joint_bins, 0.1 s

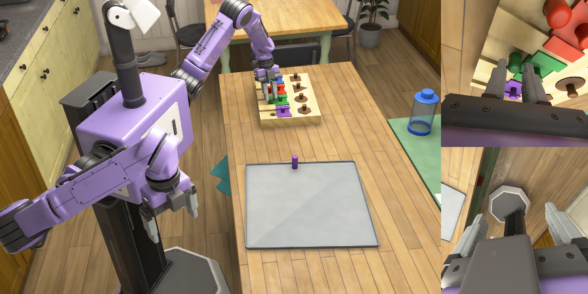R joints 160 70 55 112 0 -145 123, 375 -329 340, 0 0 -100, -41 -91 0, 94. L joints 152 33 -72 103 61 -68 -132, 225 619 68, 24 -24 -94, 70 71 0, 27. Torso joints 708. Base. Camera 824 -863 1082, -39 68 -62, 89 45 -8

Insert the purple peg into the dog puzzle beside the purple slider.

128 128 128 128 128 128 128 255 128 117 132 138 128 132 131 73 128 128 128 128
